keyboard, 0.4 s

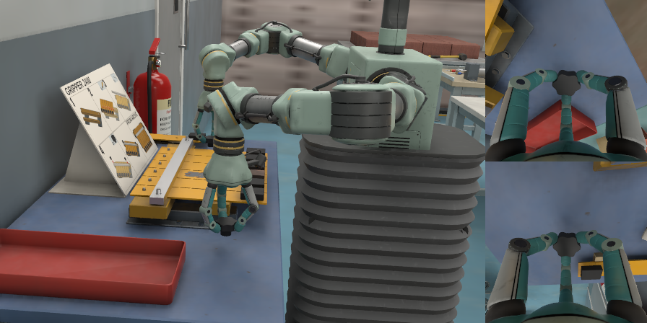R -71 456 1677, 0 100 0, -80 0 60, 33, tips 0 -23 146, 22 13 146, -22 13 147. L -10 458 1042, 1 100 0, 96 -1 -29, 34, tips 0 26 145, 22 -12 145, -21 -11 145. Base. Camera 516, 2 30 95, 100 -5 0

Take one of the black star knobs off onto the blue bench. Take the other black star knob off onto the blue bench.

R> d1 f20 x15 thumb 0 -8 4 index 10 5 6 middle -10 7 6 L> f21 s1 x15 thumb 0 5 3 index 6 -5 5 middle -4 -3 3
